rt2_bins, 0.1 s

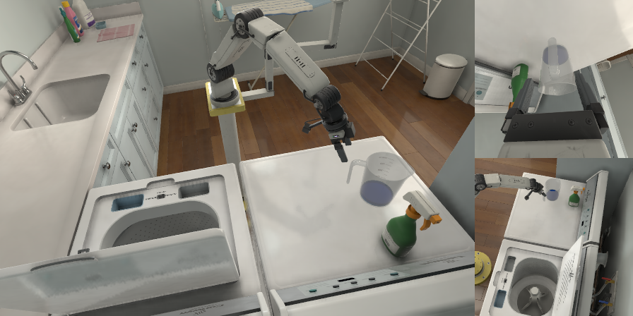R 626 323 173, 23 35 -91, -84 54 0, 68. Camera 1185 -43 773, -71 4 -70, 15 98 -10

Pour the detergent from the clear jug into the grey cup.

0 128 128 128 128 128 128 0
